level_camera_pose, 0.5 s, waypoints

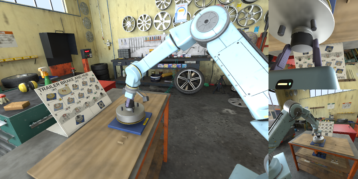R -58 313 599, -29 95 11, -36 0 -93, 59. Base. Camera 451, -3 36 93, 100 8 0
R486578400471595511464500407059 B500500500

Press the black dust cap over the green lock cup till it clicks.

R487560397471595511464500407072
